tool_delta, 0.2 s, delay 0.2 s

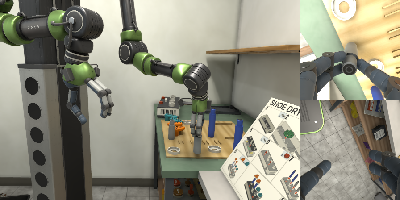R -149 158 545, 35 93 -12, 88 -37 -31, 60, tips 0 -39 145, 12 38 146, -12 38 146. L 194 292 783, 0 100 0, 46 0 89, 16, tips 0 18 145, 12 -14 147, -12 -15 146. Base. Camera 396, 0 21 98, 100 -1 0

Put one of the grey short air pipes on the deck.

R500500500500500500501t500500500i500500500m500500500 L541571461500500497485t500495498i500506498m500505498 B500500500
